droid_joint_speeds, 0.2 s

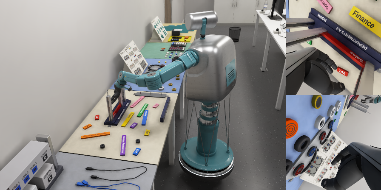R joints 0 68 -8 100 -38 15 20, 549 -413 132, 93 -17 -32, 17 98 -1, 27, tips 15 17 124, 15 76 125, 7 44 74. L joints 58 79 -59 97 54 -60 -50, 502 571 129, 21 79 -58, -52 59 62, 38, tips 15 -20 125, 21 -73 125, 4 -73 125. Torso joints 265. Base. Camera -657 1661 1005, 55 -69 -47, -80 -59 -6

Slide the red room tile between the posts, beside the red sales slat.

[0.00, 0.00, 0.00, 0.00, 0.00, 0.00, 0.00, 0.72, 0.000, 0.000, 0.000, 0.000, 0.000, 0.000, 0.000, 0.000, 0.000, 0.02, -0.16, 0.10, -0.30, -0.07, 0.02, 0.53, 0.60, 0.000, 0.000, 0.000, 0.000, 0.000, 0.000, 0.000, 0.000, 0.000, 0.000, 0.000, 0.000, 0.00]
